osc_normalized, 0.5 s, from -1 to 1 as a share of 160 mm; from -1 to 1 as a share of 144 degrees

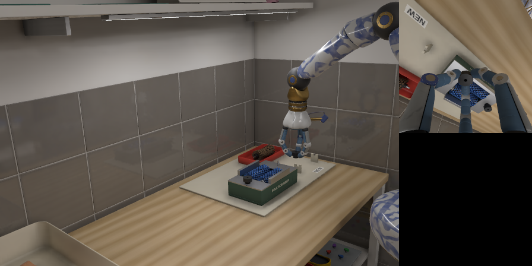R 538 -63 132, 1 0 -100, -25 97 0, 23, tips 0 -19 146, 17 10 146, -17 10 146. Base. Camera -127 1042 586, 69 -67 -28, -71 -70 -4

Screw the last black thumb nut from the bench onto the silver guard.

[0.385, -0.051, -0.018, -0.003, 0.000, 0.358, 0.88, 0.000, 0.000, 0.000, 0.000, 0.000, 0.000, 0.000, 0.000, 0.000, 0.000, 0.000, 0.000]
